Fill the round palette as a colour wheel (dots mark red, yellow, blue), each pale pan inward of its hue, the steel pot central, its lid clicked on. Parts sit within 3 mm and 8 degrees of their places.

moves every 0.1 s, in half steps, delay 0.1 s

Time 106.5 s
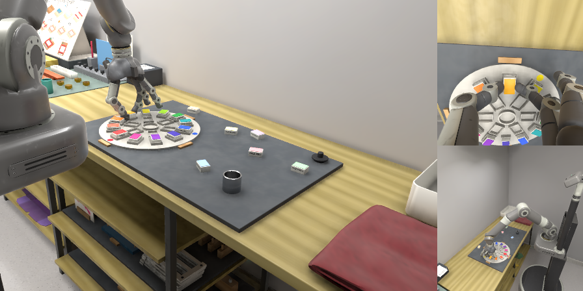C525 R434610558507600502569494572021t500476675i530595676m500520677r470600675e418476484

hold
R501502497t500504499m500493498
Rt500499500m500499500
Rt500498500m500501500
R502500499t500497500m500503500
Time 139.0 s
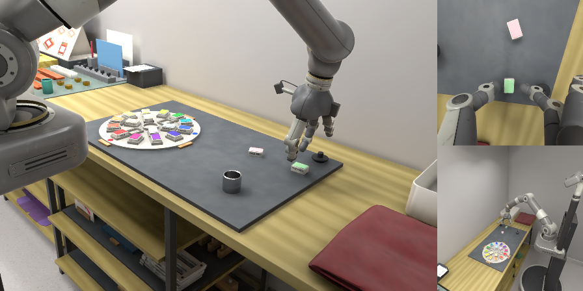C525 R559606478490599514560495580039t500468676i530622659m500530678r470625657e491482435

R506510495
R502502499499500498500
hold
hold
R500516500500498500500t500504500i500502498m500496500
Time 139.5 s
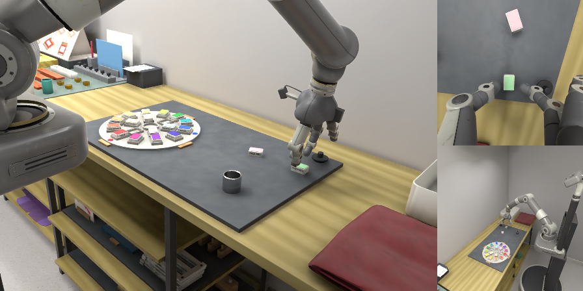C525 R560607478491599514560494579039t500468676i530622659m500530678r470625657e492483435

R500530500500496500500t500505500m500495500
R501528502
R503518501t500505500i500503497m500495500
R500510500t500505500m500495500
R500506500t500502500m500499500
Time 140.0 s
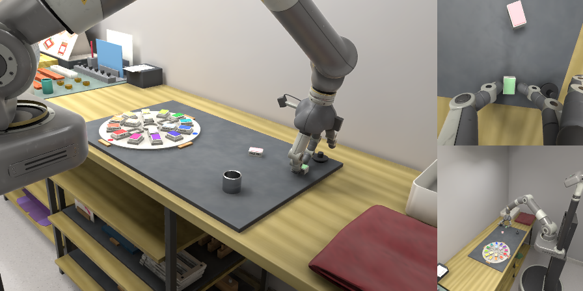C525 R561613478491599514559494581026t500474676i530621660m500523678r470625657e494487436

Rt500503499i500503497m500495499r500498501
Rt500506498i500499500m500490497r500494505
Rt500509497i500496504m500485495r500493506
Rt500509497i500493505m500487495r500492506
R499496498t500510497i500494504r500492506
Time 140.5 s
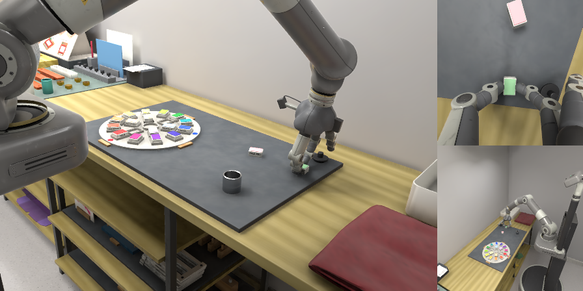C525 R561613478491599514559494580021t500476675i530615665m500520677r470618663e494487436

R499486498i500492505r500492506
R498472501500498500500i500492505r500492505
R491462509500494500500i500492505r500492505
R481458515500488500500i500492505m500487495r500492505
R466464526500482500500i500493504r500492505
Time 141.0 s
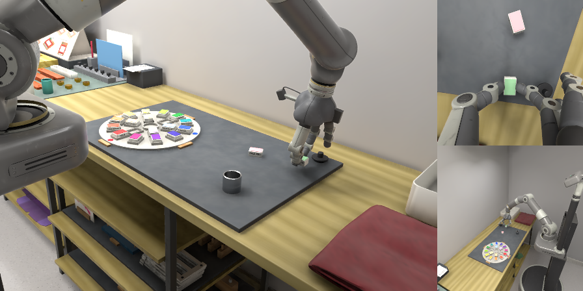C525 R559605479490599514555494583021t500477675i530604672m500521677r470606671e491482435

R451470537500474500500r500492504
R438478547500470500500
R429486556498470501500i500498501r500495502
R422492561498468501500i500498501r500496502
R420496562500468500500
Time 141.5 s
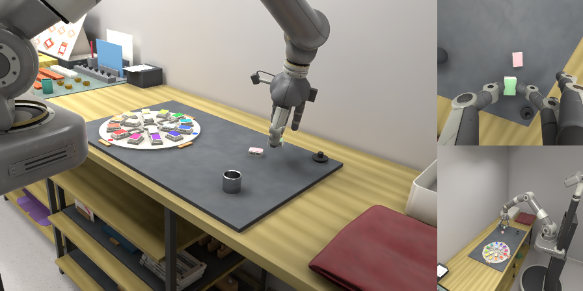C525 R541600493487599510529494595021t500477675i530599675m500521677r470596675e483475440

R420498562501470502500
R419500560501468502500
R420502562500468500500
R420500562500470500500
R418498563498468501500
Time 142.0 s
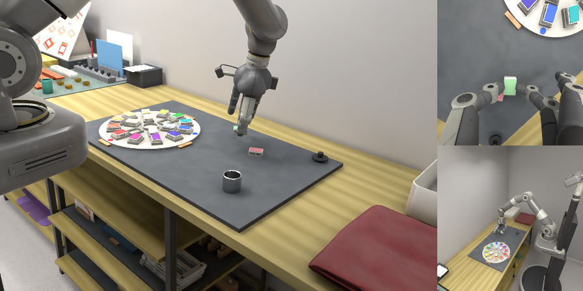C525 R518600510485599506499494600021t500477675i530598675m500521677r470594676e476472448

R419498560499468503500
R420500562501470502500
R420500562500470500500
R418500561500468500500
R418500561500468500500
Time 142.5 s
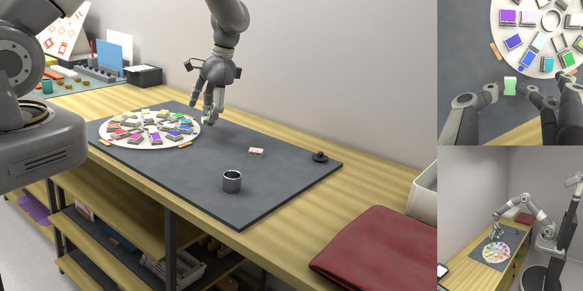C525 R495600527483599500469494595021t500477675i530598675m500521677r470594676e469472457

R420500562502470499500
R422502561503470501500
R423508558501468502500
R428512554500468500500
R438518547500470500500
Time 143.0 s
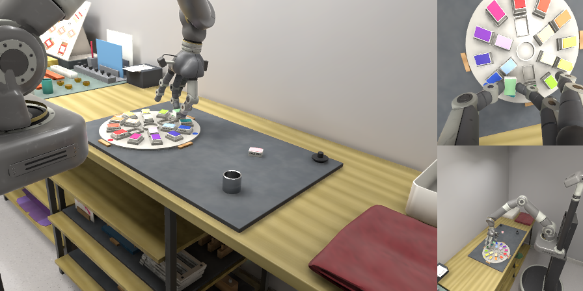C525 R473602544484599495441494581021t500477675i530598675m500521677r470594676e463477469

R451520537500474500500
R467522524502480499500
R482518513502486499500
R494508505
hold
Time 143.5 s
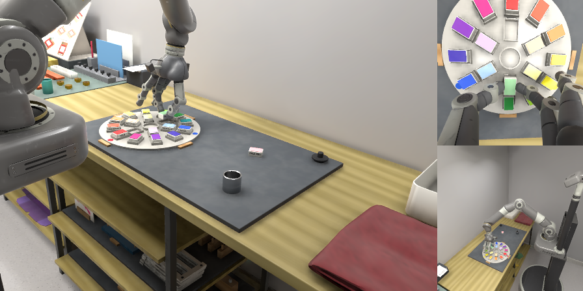C525 R465606550485599493429494570021t500477675i530598675m500521677r470594676e460482475

R500500500
hold
hold
R502508499500498500500
R502516499500496500500
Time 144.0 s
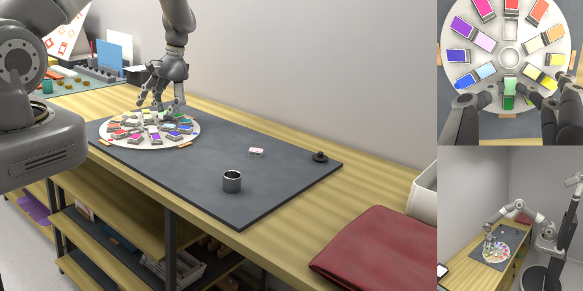C525 R465607550485599493428494569021t500477675i530598675m500521677r470594676e460482475

R502518499
R500516500500498500500
R500512500
R500508500
hold
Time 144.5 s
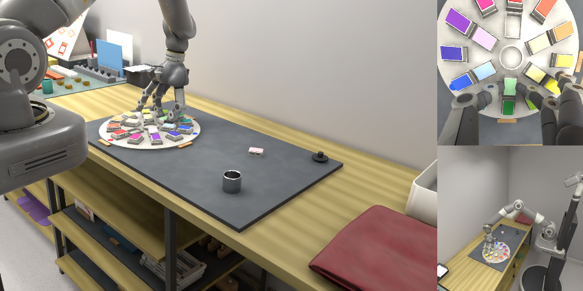C525 R465611550485599493427494568021t500477675i530598675m500521677r470594676e461485476

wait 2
Rt500504499m500493498
R500498500t500500499m500499500
Rt500498500m500501500
R500498500t500497500m500503500
R500494500t500496500m500504500
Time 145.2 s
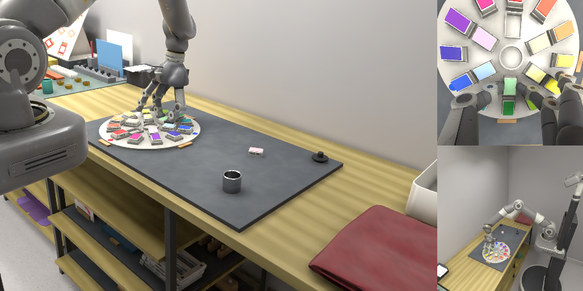C525 R465611550485599493427494568024t500475675i530598675m500522678r470594676e461485476

R502488499t500494500i500508496m500507500r500509496
R506476495500504500500i500516491r500517491
R513466490502510499500t500496500i500516490r500517490
R531464475503518497500i500511492r500516489
R549466463504526494500i500505496m500501500r500514489
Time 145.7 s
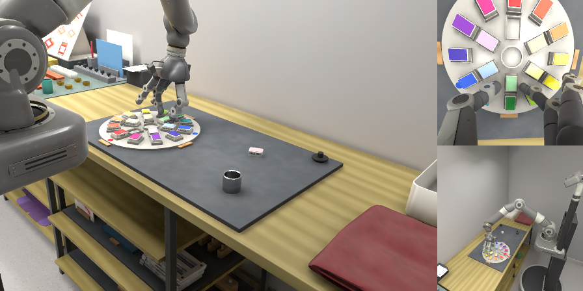C525 R467605548486599495431494572037t500469675i530613667m500529678r470610668e461479472

R562474453506530493500i500506495r500511491
R571484444506532493500i500514488r500508494
R579492441505532491500i500513489
R581496440505532491500
R579498441503532492500i500505496
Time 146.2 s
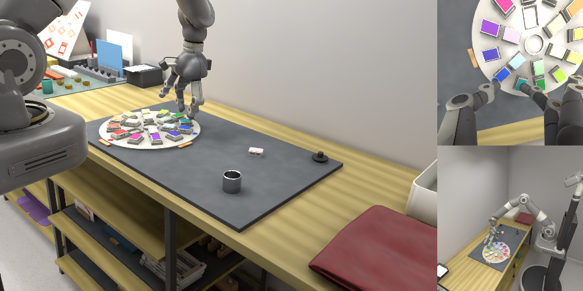C525 R487600534493600503455494589039t500468675i530621660m500530678r470625657e463469459

R580498438502532490500i500503497
R581500440502532490500
R581500440502532490500i500501499
R581502440502532490500
R580502443500532489500
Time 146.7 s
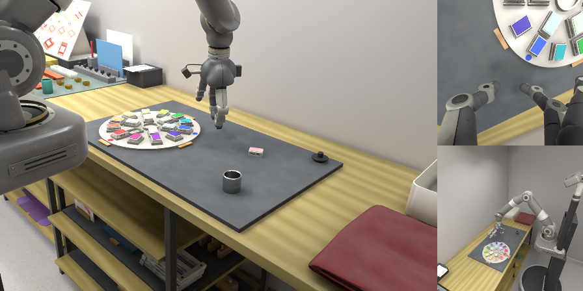C525 R510600517503600507485494599039t500468675i530625657m500530678r470625657e465465451

R574508445500532489500
R569514449500532489500
R560520453498530490500
R547522464499528492500
R531522477499520492500
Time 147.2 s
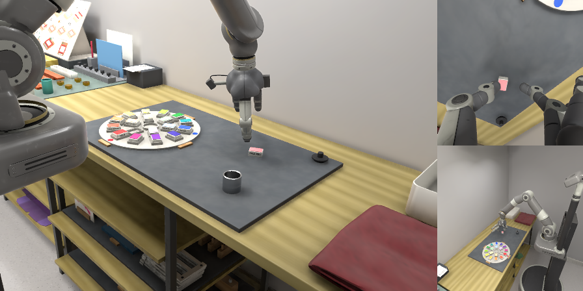C525 R529604503513599504515494599039t500468675i530625657m500530678r470625657e468467452

R518518487499512494500
R506510495498506496500
hold
R500500500
hold
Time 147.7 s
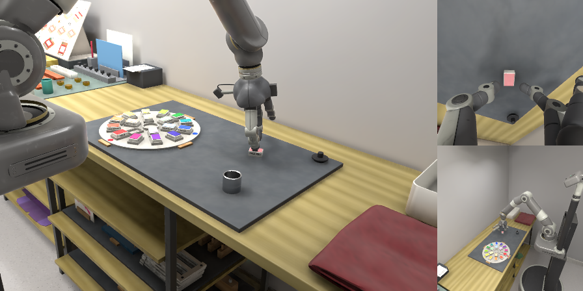C525 R533607500517599502523494597039t500468675i530625657m500530678r470625657e468469454

R500502500t500503500m500496500
R500514500500498500500t500509500
R500528500501496502500t500506500m500496500
R500528500m500496500
R500520500t500504500m500496500
R500510500m500496500
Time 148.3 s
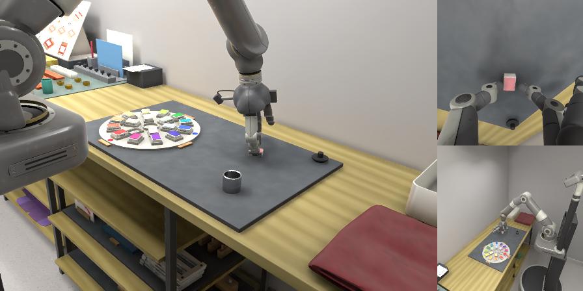C525 R533612500516599502522494597027t500474675i530625657m500525678r470625657e470472455

R500504500t500501500m500498500
Rt500503499i500497503m500494498r500498501
Rt500506498i500493506m500488496r500494505
Rt500508497i500493506m500486495r500491507
Ri500492506m500488496r500492506
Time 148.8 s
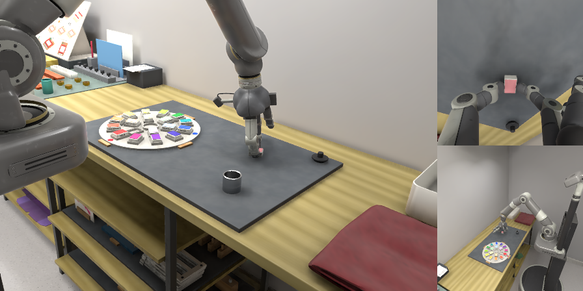C525 R533613500516599502521494597022t500476675i530621661m500521677r470618663e471472455

R500498500t500509497i500492506m500488496r500495504
R500486500i500492506r500498501
R498472501i500492505
R490462502500494500500i500492505r500500499
R478460505500488500500i500492505
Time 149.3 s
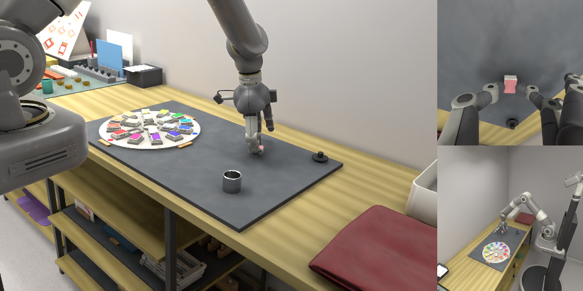C525 R533609500516599502521494598021t500477675i530609669m500521677r470605672e468469453

R459464512500484500500i500492505r500504497
R443470519500478500500
R427478522500474500500
R415486525500472500500
R409492527500474500500
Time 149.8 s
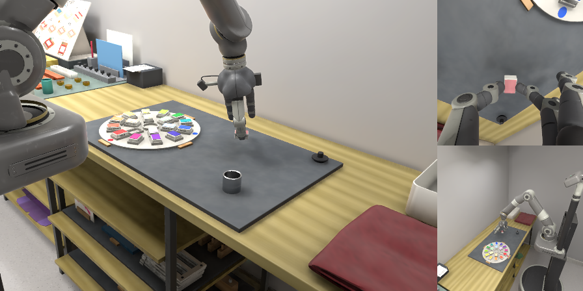C525 R517601505516599506501494600021t500477675i530600675m500521677r470602674e459460450

R407496528498474501500
R407498528498472501500
R407500528500472500500
R407500528501472502500
R407500528501474502500
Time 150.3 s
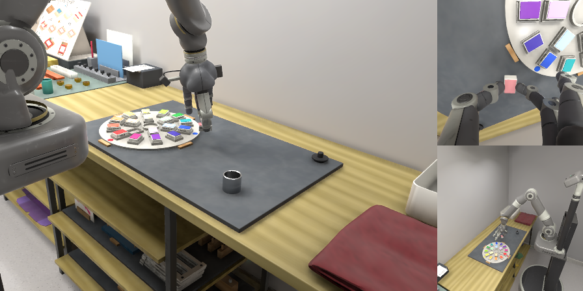C525 R491600513514598510474494596021t500477675i530600675m500521677r470602674e449456451

R408500530500474500500
R406500529500472500500
R406500529501472502500
R409502527499472503500
R412508528500472500500
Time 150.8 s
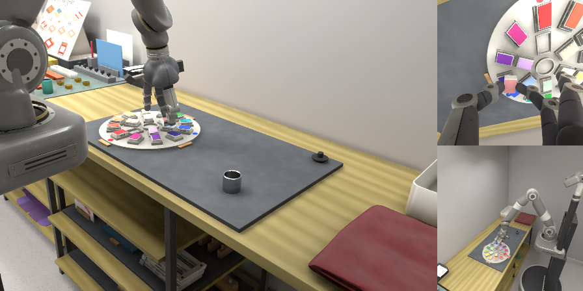C525 R465600521511599513449494586021t500477675i530600675m500521677r470602674e441454453

R416514527500474500500
R428518521501474502500
R446520515501476502500
R463520510500482500500
R478518505500488500500
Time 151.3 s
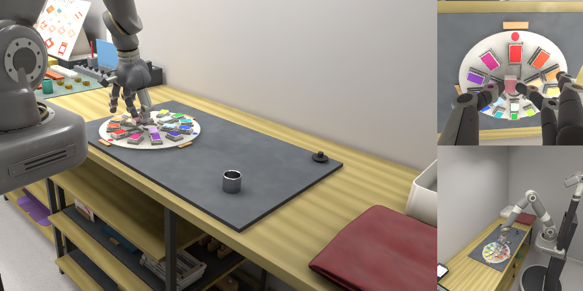C525 R445604527507599515430494571021t500477675i530600675m500521677r470602674e436456459

R490510502
hold
hold
R502508499500498500500
R504516498
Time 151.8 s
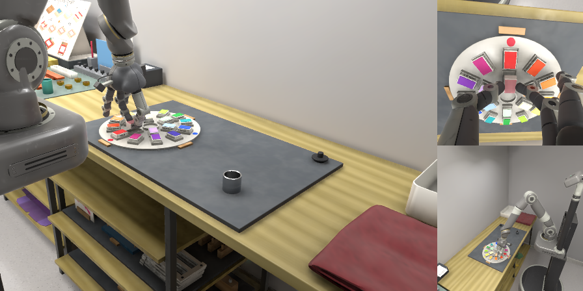C525 R443606527507599516427494568021t500477675i530600675m500521677r470602674e437457460

R504518498500498500500
R500514500
R500510500
R500508500
hold
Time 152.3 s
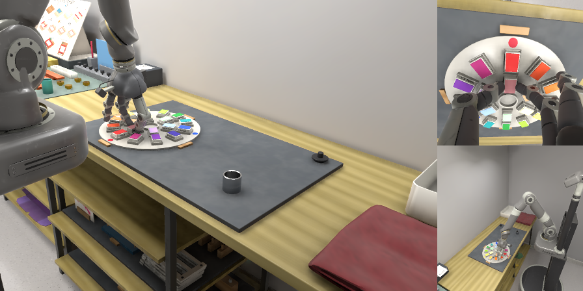C525 R444611527507599516426494567021t500477675i530600675m500521677r470602674e437459463

R500502500
hold
hold
R500498500t500506498m500491497r500505497
Rt500502499m500497499r500502499
R500498500t500499500m500501500r500501500
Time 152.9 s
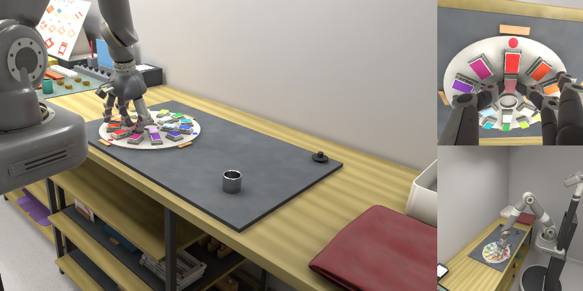C525 R444611527507599516426494567022t500477675i530600675m500522677r470603673e437459463

R500498500t500498500m500502500r500499501
R500494500t500497500m500503500
R502486499t500496500m500504500
R504470494t500487500i500512493m500512500r500509494
R511456486t500483501i500518488m500516501r500512492
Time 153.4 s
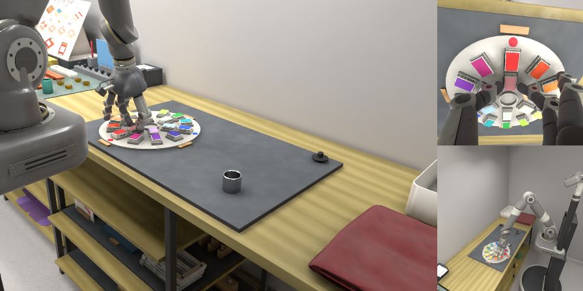C525 R444607527507599516426494567033t500471675i530602674m500528678r470602674e437457460

R525454473499500503500i500517488m500514500r500518487
R539460459497500503500t500490500i500513490m500508500r500512491
R554472445495500502500t500495500i500509492
R561480436i500506495r500506496
R564490432497500503500m500501500
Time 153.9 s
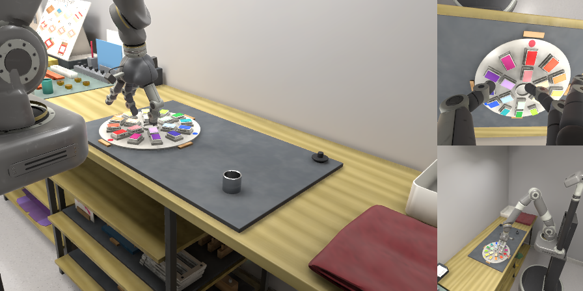C525 R456597514505599514426494567061t500457676i530621660m500541678r470615665e442451445

R568494430497500503500i500505496r500510492
R567498429495500504500i500502498
R567500429i500501499
R567502429496500502500
R567500429495500502500
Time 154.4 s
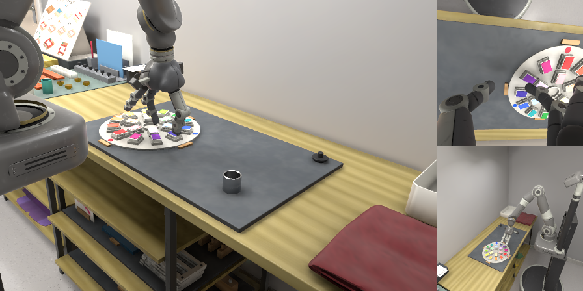C525 R475597494502599511426494567062t500456676i530625657m500542678r470624658e449449432

R567500429
R567500429496500502500
R567500429495502502500
R567500429
R567502429496500502500
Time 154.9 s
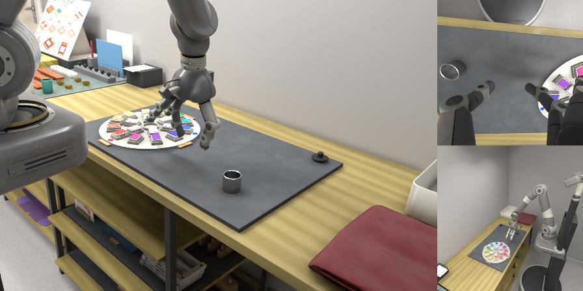C525 R493597474499600508427494568062t500456676i530625657m500542678r470624657e456449422

R568502430496500502500
R564506432496500502500
R559508436496500502500
R551512447496500502500
R540514458496500502500
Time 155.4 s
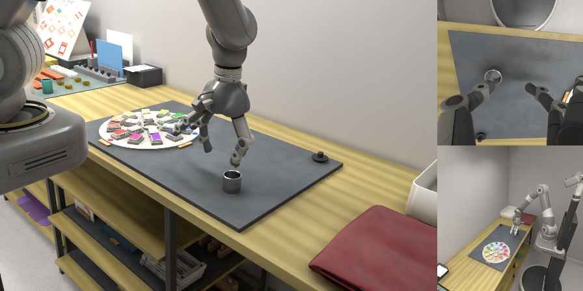C525 R511599456497600505426494567062t500456676i530625657m500542678r470624657e464452415

R527516473496500502500
R517512484
R508506492
hold
hold
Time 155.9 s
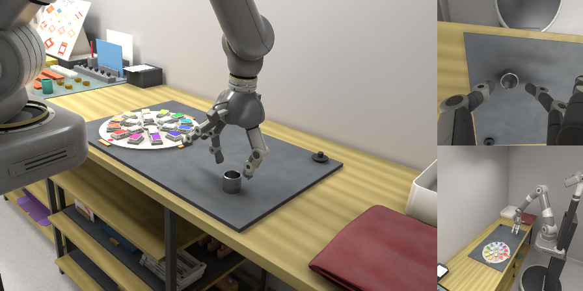C525 R515601451496600504426494567062t500456676i530625657m500542678r470624657e468455414

hold
R498516501t500504500m500496500
R498532501t500512500m500488500
R500532500t500512500
R500522500t500502500m500497500
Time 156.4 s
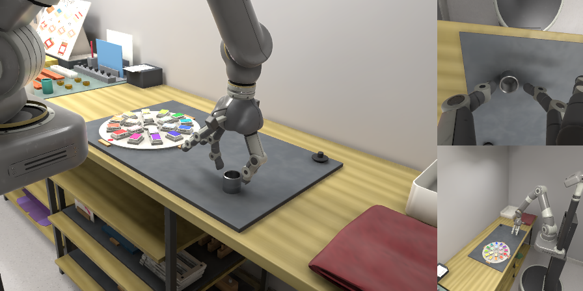C525 R515607452496600504426495567046t500464676i530625657m500533678r470624657e471457415

R500512500t500506498i500497503m500492498r500497503
R500506500t500502500i500499500m500498500r500500499
Rt500507499i500498501m500492499r500498502
Rt500510498i500495504m500487497r500495504
Rt500511497i500492506m500483495r500493505
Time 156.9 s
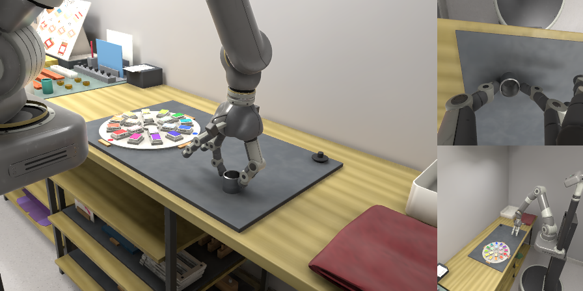C525 R515608452496600504426495567039t500468676i530622659m500530678r470620661e472458415

Rr500491507
R500498500t500512497i500492506m500483495r500492506
R500486500i500492505r500492505
R499472503i500492505r500492505
R493462510i500492505r500493504
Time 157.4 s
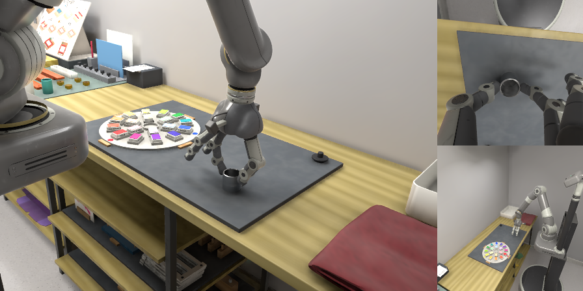C525 R515605452496600504426495567038t500468675i530609668m500529677r470607670e470456415

R487460519t500511497i500492505r500492505
R478462534i500492504
R467470548i500492504r500495502
R456480563i500493504r500498501
R448486576
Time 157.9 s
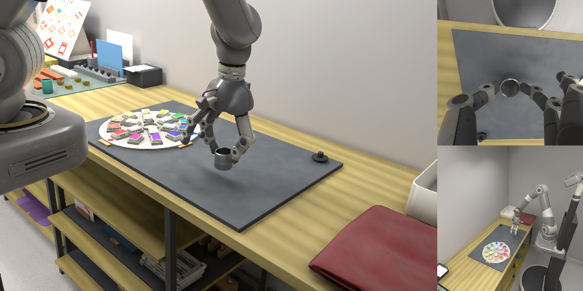C525 R507596463496600504426495567038t500468675i530598675m500529677r470599675e462452418

R445492579r500497501
R444496580r500498501
R444498582
R444500582i500499500r500498501
R444500582
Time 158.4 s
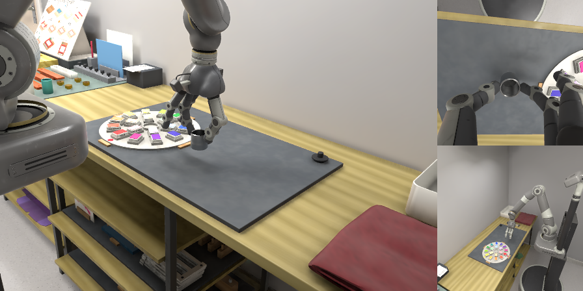C525 R491595486496600503426495567038t500468675i530595676m500529677r470597676e458452429

R444500582
R444500582
R444500580
R444498582
R444498582
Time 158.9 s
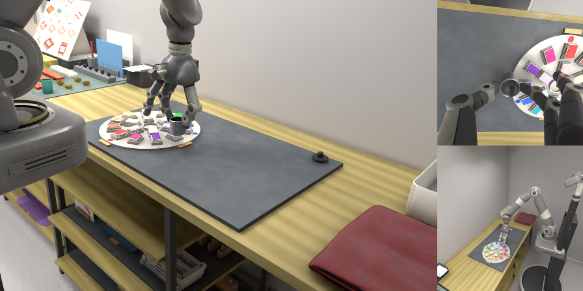C525 R475595508496600503426495568038t500468675i530594676m500529677r470595676e455455442

R444500580
R444502580
R447504578
R451508572
R457512561
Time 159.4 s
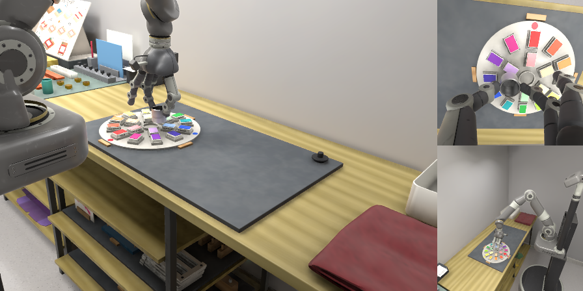C525 R460596530496600503426495567038t500468675i530594676m500529677r470595676e452460456

R467514548
R479514531
R488512518
R495506509
R498502501
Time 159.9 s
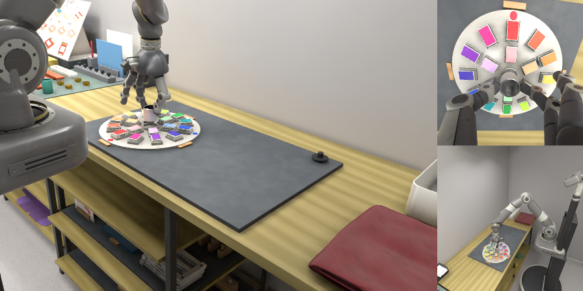C525 R454600539496600503426495567038t500468675i530594676m500529677r470595676e451465463

hold
hold
R499508498
R499518498
R500522500500504500500
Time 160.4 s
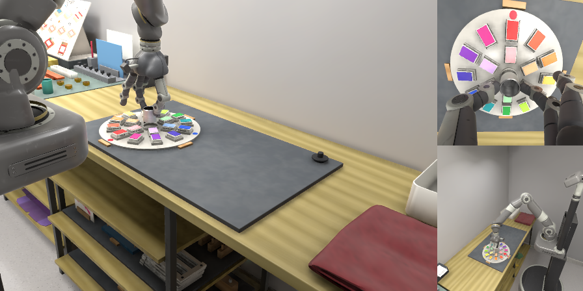C525 R454602538496600504426495567038t500468675i530594676m500529677r470595676e452465464

R500518500500512500500
R500514500500522500500
R499512498500530500500
R500510500500534500500
R502508499500534500500
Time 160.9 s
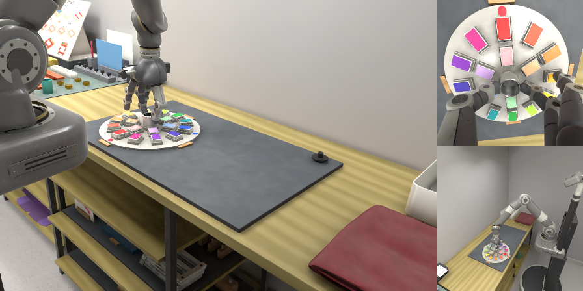C525 R454606539497600504444495582037t500468675i530594676m500529677r470595676e450467466

R499506498500520500500
R500502500500506500500
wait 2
Rt500506499m500491498
R500498500t500501500m500499500
Rt500498500m500501500
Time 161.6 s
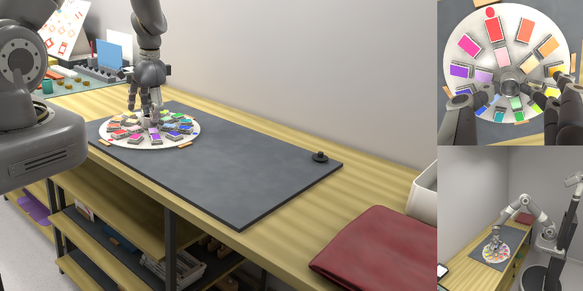C525 R454606538497600504451495587039t500468676i530594676m500530678r470595676e449467467

Rt500497500m500503500
R500498500t500496500m500503500
Rt500494500i500509496m500506500r500508496
R500496500i500517491r500517491
R500492500i500517491r500522486
R505484498i500516489m500502500r500518487
